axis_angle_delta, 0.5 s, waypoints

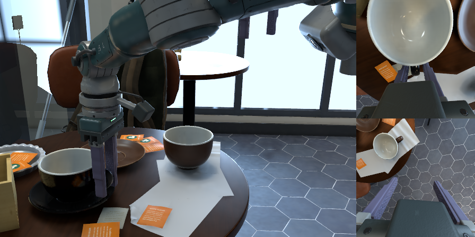R 293 38 990, 0 0 -100, 0 -100 0, 80. L 334 396 742, 0 0 -100, 49 -87 0, 29. Camera -203 704 1089, 70 -63 -34, -67 -75 0

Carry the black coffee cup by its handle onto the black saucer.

right position: 0.0 0.0 0.0
left position: -1.6 -0.9 9.3; rotation: -0.78 0.62 0.11 0.3; gripper: 8.0
